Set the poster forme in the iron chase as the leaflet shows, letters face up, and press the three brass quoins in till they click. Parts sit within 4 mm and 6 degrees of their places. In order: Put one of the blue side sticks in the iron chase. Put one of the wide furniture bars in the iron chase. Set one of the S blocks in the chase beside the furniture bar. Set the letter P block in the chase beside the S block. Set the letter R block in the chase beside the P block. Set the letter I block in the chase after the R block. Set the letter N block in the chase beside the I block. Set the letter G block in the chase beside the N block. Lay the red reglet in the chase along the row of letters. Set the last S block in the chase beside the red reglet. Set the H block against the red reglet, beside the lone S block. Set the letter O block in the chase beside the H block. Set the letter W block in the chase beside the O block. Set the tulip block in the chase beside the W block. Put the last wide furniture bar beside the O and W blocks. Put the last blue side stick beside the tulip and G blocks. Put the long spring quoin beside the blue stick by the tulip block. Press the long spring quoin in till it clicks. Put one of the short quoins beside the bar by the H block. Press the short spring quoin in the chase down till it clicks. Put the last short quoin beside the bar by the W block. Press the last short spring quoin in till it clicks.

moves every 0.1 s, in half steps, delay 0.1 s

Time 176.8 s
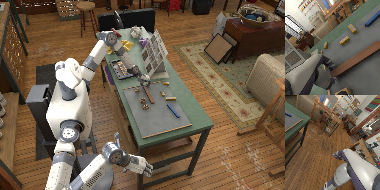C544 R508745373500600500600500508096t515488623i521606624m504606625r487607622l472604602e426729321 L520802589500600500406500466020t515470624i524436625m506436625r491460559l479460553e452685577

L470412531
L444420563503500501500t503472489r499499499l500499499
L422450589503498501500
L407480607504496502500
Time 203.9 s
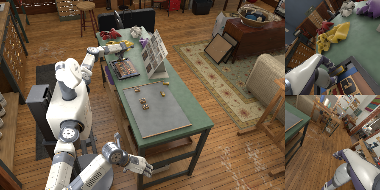C544 R508745373500600500600500508096t515488623i521606624m504606625r487607622l472604602e426729321 L461803685500600500542500409015t515469624i523440626m507439626r490457555l478458551e415737603

L500500500t501487496i499508497m500506497
L500502500t500496499i500503499m500502499
Lt500501500i500499500m500499500
Lt500503500i500496500m500497500
Lt500503500i500495500m500495500
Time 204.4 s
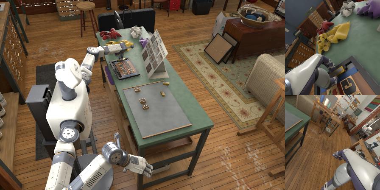C544 R507745373500600500600500508096t515488623i521606624m504606625r487607622l472604602e426729321 L461803685500600500542500409018t515472624i524439626m507438626r490457555l478458551e415737603

hold
Lt501500500i500497500
Li500497501
Lt500499500
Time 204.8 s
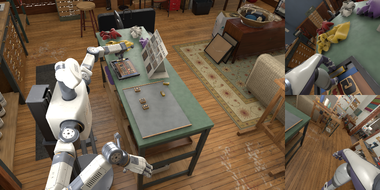C544 R508745373500600500600500508096t515488623i521606624m504606625r487607622l472604602e426729321 L461803685500600500542500409024t515473624i523435626m507434626r490457555l478458551e415737603

L500494500i499498501
L500484500
L500476500t500495500i500508499m500506500r500503511l501503509
L502478499500502500500i501509499
L502488499t500495500i501509499m500506500
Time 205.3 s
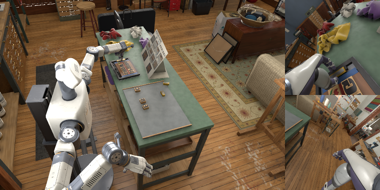C544 R508745373500600500600500508096t515488623i521606624m504606625r487607622l472604602e426729321 L461800685500600500542500409018t515470624i523438626m507437626r490460561l479460555e414736603

Lt500496500i500506500m500506500
L500502500t500496500i500506500m500506500
L500506500t500496500i500506500m499506500
L500508500t500496500m499506499
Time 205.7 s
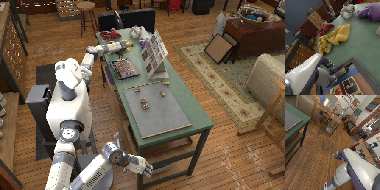C544 R508745373500600500600500508096t515488623i521606624m504606625r487607622l472604602e426729321 L461799685500600500541500409005t515465624i524446626m507445626r490460566l479461559e414736603

L500510500t500495500
L500510500t500495500m500502500
L500512500t500495500
L500514500t500497499i499502499m500501499
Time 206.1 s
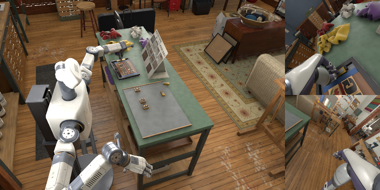C544 R508745373500600500600500508096t515488623i521606624m504606625r487607622l472604602e426729321 L461801685500600500541500409000t515460625i524449626m506449625r490460566l479461559e415737603

L500516500t500493497i499504498m500504498r500499498l500500499
L502522499t501487495i498507497m500506497r500500497l500500497
L502528499t502483494i497511496m499508497r500500497l501500497
L503530498t502483493r500500497
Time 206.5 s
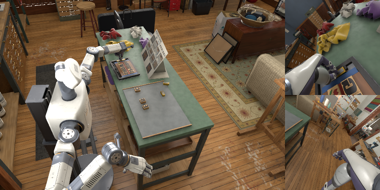C544 R507745373500600500600500508096t515488623i521606624m504606625r487607622l472604602e426728321 L461802685500600501541501409000t515459624i524449626m506451624r490460564l479461557e415737603

Lr500500497l501499498
L502528499r500500497l500500498
Lr500500497l500500498
Lr500500497l500500498
L502524499
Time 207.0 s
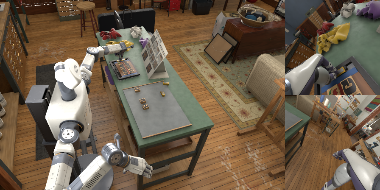C544 R507745372500600500600500508096t515488623i521606624m504606625r487607622l472604602e426729321 L461803685501600501541501409000t515458624i524450626m505453623r490460560l479460554e415738603

L502502499r500499498l500499498
L501476495498502501500
L503446473500504500500t501489496i498507497m501502499r500500501l500500501
L504426440500506500500t500499499i500498499m501495500r500501504l501501504
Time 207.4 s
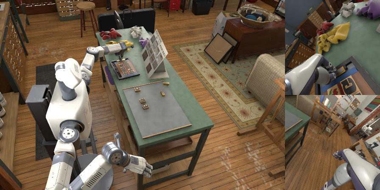C544 R508745374500600499600500508096t515488623i521606624m504606625r487607622l472604602e426729321 L461800685500600500541500409000t515457623i523451625m505453624r490459558l479459552e412734603

L505442402500508500500t500509500i501489500m501487501r500500508l501502504
L509476377500508500500t500506501i501492501m500491501l500501505
L513498367497510499500t500512501i500488500m500487501l500500504
L515504366497510499500t500507501i500493500m500494501
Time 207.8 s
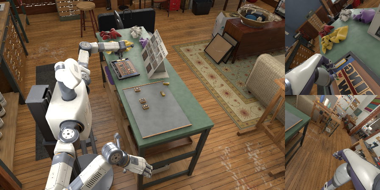C544 R507745373500600500600500508096t515488623i521606624m504606625r487607622l472604602e426729321 L463791665500600501536501407007t515464624i524442626m506442625r490460565l479461558e399722601

L518502364498510501500t500510500i499490499m500490500
L525500363498510501500i500493500m500494500
L534498364498512501500
L543500371497512499500
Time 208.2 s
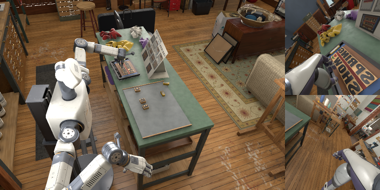C544 R507745373500600500600500508096t515488623i521606624m504606625r487607622l472604602e426729321 L467791637500600501529501404028t515474624i524432625m506432625r490459566l479461559e396719600

L555502376497512499500
L568502382498514501500
L586502392498514501500
L600502409498514501500
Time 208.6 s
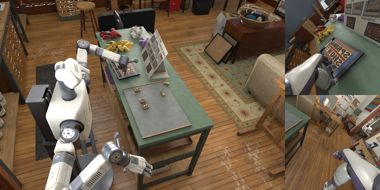C544 R507745373500600500600500508096t515488623i521606624m504606625r487607622l472604602e426729321 L479791613500600501520501402029t515475624i524431625m506431625r490459566l479461559e406728602

L616502428498514501500
L625500448500514500500e617580487
L630500466500514500500
L636498479500514500500
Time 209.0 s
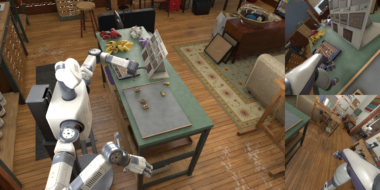C544 R508745373500600500600500508096t515488623i521606624m504606625r487607622l472604602e426729321 L502791600500600500510500401029t515475624i524431625m506431625r490459566l479461559e429744600

L636502491500512500500
L637502501501512497500
L635502509501510497500e606512448
L634500515502510499500e606498440
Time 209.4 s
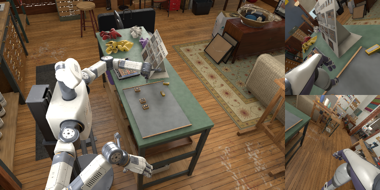C544 R508745373500600500600500508096t515488623i521606624m504606625r487607622l472604602e426729321 L530791598500600499502499400029t515475624i524431625m506431625r490459566l479461559e452751591

L635500521502510499500
L631502523501510497500
L614510521501508497500
L592516518502508496500
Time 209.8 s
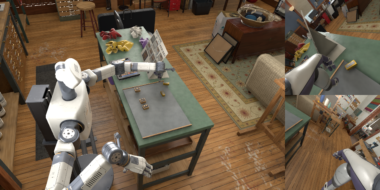C544 R508745373500600500600500508096t515488623i521606624m504606625r487607622l472604602e426729321 L556791601499600499495499400029t515475624i524431625m506431625r490459566l479461559e474748574

L554526513
L521528509
L504524507502500499500
L499514505
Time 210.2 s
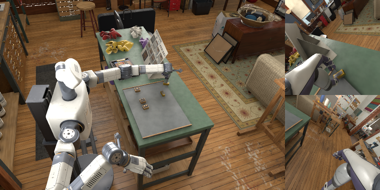C544 R508745373500600500600500508096t515488623i521606624m504606625r487607622l472604602e426729321 L566796603500600500492500400029t515475624i524431625m506431625r490459566l479461559e481748566

hold
hold
hold
hold
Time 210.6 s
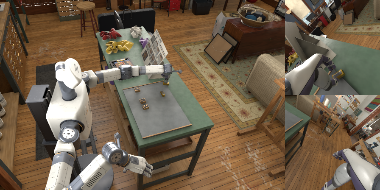C544 R508745373500600500600500508096t515488623i521606624m504606625r487607622l472604602e426729321 L566797603500600500492500400029t515475624i524431625m506431625r490459566l479461559e481748566

L499516503500498500500
L499532503500496500500t500495500i500505500m500505500
L499538503
L500532500i500505500m500505500
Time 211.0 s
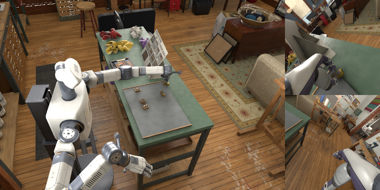C544 R508745373500600500600500508096t515488623i521606624m504606625r487607622l472604602e426729321 L566801604500600500494500400022t515472624i524435625m506435625r490459566l479461559e481750564

L498520501t500496500i500505500m500505500
Li500505500m500505500
Lt500501500i500501500m500501500
Lt500493498i499502499m500502498r500500499l500500499
Lt501486496i499505498m500505497r500500497l500500497
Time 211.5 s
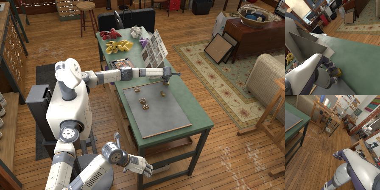C544 R507745373500600500600500508096t515488623i521606624m504606625r487607622l472604602e426729321 L565804604500600500494500400018t515471625i524438626m506438626r490459566l479461559e481751564

Lt502483495i499507498m500507497
Li499507497r500500497l501500497
Lt501484495i498509497m499508497r500500497
Ll501499498
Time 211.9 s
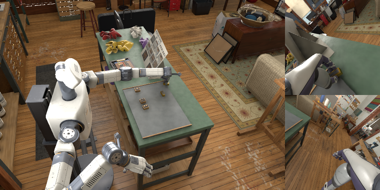C544 R508745373500600500600500508096t515488623i521606624m504606625r487607622l472604602e426729321 L565804604500600500494500400015t515469624i524438625m506438625r490459562l479461556e481751564

Li499508498r500500497l500499498
hold
L500486500r499500497l500500498
L500460500
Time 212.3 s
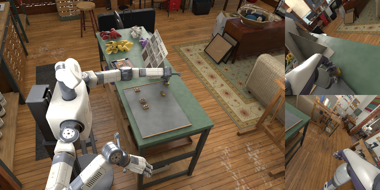C544 R508745373500600500600500508096t515488623i521606624m504606625r487607622l472604602e426729321 L565804604500600500494500400015t515469624i524439625m506439625r491459559l479460554e481751564

L490444494499504498500r500499498l500499498
L465448483497508499500e450494566
L444458475497512502500
L425468467495516503500r499499499l500499499
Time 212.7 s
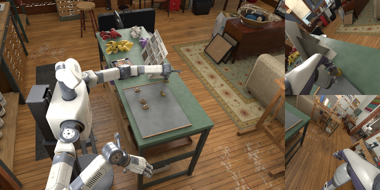C544 R508745373500600500600500508096t515488623i521606624m504606625r487607622l472604602e426729321 L562794602501600500491500400015t515469624i524439625m506439625r490459557l479459551e473749575

L409480458494522501500
L394492453492526502500
L380498452490530503500
L371500457490532503500e375482568
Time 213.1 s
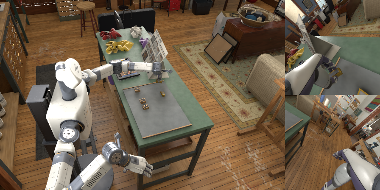C544 R508745373500600500600500508096t515488623i521606624m504606625r487607622l472604602e426729321 L543791593499600496475496403015t515469624i524439625m506439625r490458556l478458551e452751590

L364500466490534503500e363464563
L362500478490536506500e362444553
L364500496488538507500
L366502516488540507500
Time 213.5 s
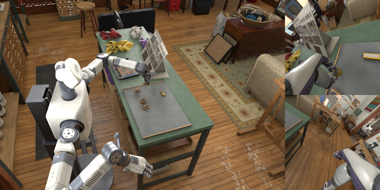C544 R508745373500600500600500508096t515488623i521606624m504606625r487607622l472604602e426729321 L516791588496600491453490412015t515469624i524439625m506439625r490458556l478458551e425741601

L368500540490540506500
L376500561491540508500
L388500579491538508500
L399500593491536508500
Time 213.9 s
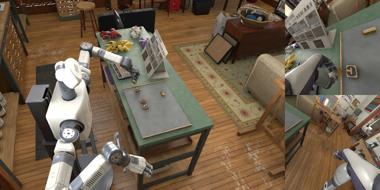C544 R507745373500600500600500508096t515488623i521606624m504606625r487607622l472604602e426729321 L490791596488598488432482429015t515469624i524439625m506439625r490458556l478458551e396720600

L410498603492532507500e422446469
L416500611494532506500
L423504614496530505500
L431510612499528505500
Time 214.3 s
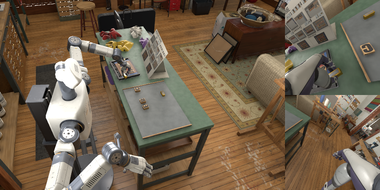C544 R508745373500600500600500508096t515488623i521606624m504606625r487607622l472604602e426728321 L472791617480597486418476447015t515469624i524439625m506439625r490458556l478458551e384712595

L444522595499524505500
L458532571499520505500
L478536538
L493530511
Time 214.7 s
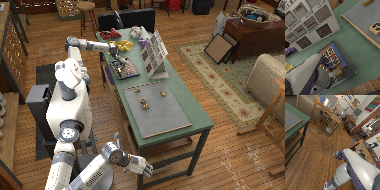C544 R508745373500600500600500508096t515488623i521606624m504606625r487607622l472604602e426728321 L461796635475596488412472461015t515469624i524439625m506439625r490458556l478458551e384715596

L498520501
L500508500
hold
hold
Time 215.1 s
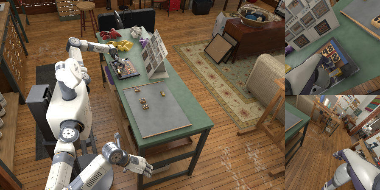C544 R508745373500600500600500508096t515488623i521606624m504606625r487607622l472604602e426728321 L461799635475596488412472461015t515469624i524439625m506439625r490458556l478458551e385715596

L501502497502500499500
L501506497503498501500
L502512499
L503514501502500499500
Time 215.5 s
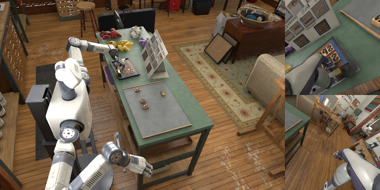C544 R507745373500600500600500508096t515488623i521606624m504606625r487607622l472604602e426728321 L461801635474596489413472460015t515469624i524439625m506439625r490458556l478458551e385715597

L504510502502500496500
L504502502504500491500
L499500498508500482500
L493500495513500471500
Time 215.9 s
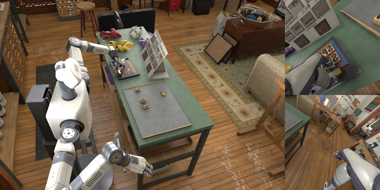C544 R508745373500600500600500508096t515488623i521606624m504606625r487607622l472604602e426728321 L462802635481598492411479459015t515469624i524439625m506439625r490458556l478458551e383715596

L490502494514500469500
L490504494512500470500
L494506497508500482500i498509497m500507498r500499500
L497506499
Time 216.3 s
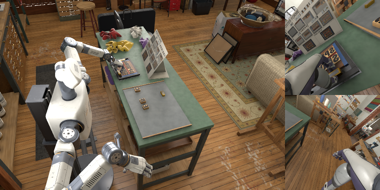C544 R507745373500600500600500508096t515488623i521606624m504606625r487607622l472604602e426728321 L460803635500600501409500458015t515469624i524439625m506438625r490458556l478458551e376713592

hold
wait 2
L498502501t501488497i499507498m500505498
L498504501t500496499i500502499m500502499
Lt500501500i500499500m500499500
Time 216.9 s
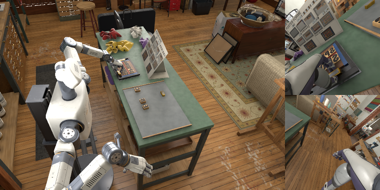C544 R508745373500600500600500508096t515488623i521606624m504606625r487607622l472604602e426728321 L461803635500600501409500458016t515469624i523439625m506438626r490457556l478458551e376713592

Lt500503500i500497500m500497500
L500504500t500503500i500497500m500497500
Lt500503500
hold
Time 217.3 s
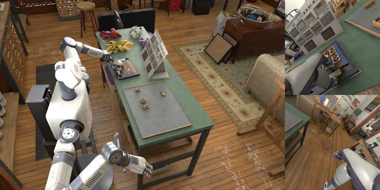C544 R507745373500600500600500508096t515488623i521606624m504606625r487607622l472604602e426728321 L461803635500600501409500458021t515471624i523436625m506435625r490457556l478458551e376713592

Lt500503500i500498500m500499500
hold
L500496500m500499500
L500482500t500502501
L499474498t500497501i500503500m500505500r500503510l501503509
L497476499499502498500
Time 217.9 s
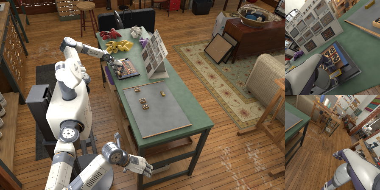C544 R508745373500600500600500508096t515488623i521606624m504606625r487607622l472604602e426728321 L461801635500600501409500458025t515474624i523434625m506434625r490458557l478458551e375712592

L497488499497504499500t500494500i500504500m500505500
Lt500494500i500504500m500505500
L500504500t500495500i500504500m500505500
L500506500t500495500i500504500m500505500
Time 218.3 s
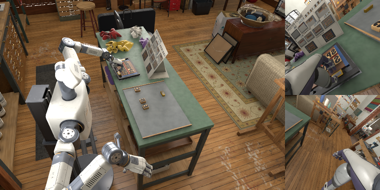C544 R507745373500600500600500508096t515488623i521606624m504606625r487607622l472604602e426728321 L460799635500600500408500460012t515467625i523439625m506442626r490460566l479461560e374713591

L500508500t500495500i500504500m500505500
L500508500t500495500i500504500m500505500
L500510500t500495500i500505500m500504500
L500512500t500495500i500505500
